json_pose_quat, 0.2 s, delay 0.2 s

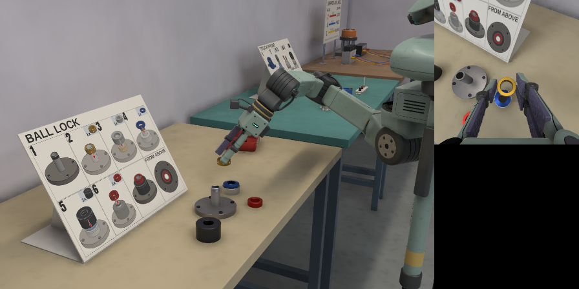R 574 346 971, 42 45 -79, 74 -67 1, 37. Base. Camera -257 1260 1423, 65 -69 -32, -73 -69 0
{"arm": {"position": [0.574, 0.346, 0.971], "rotation": [0.130, -0.864, -0.384, -0.300], "gripper": 0.037}, "base": [0.000, 0.000, 0.000]}

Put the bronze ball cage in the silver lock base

{"arm": {"position": [0.518, 0.432, 0.968], "rotation": [0.152, -0.834, -0.445, -0.288], "gripper": 0.028}}
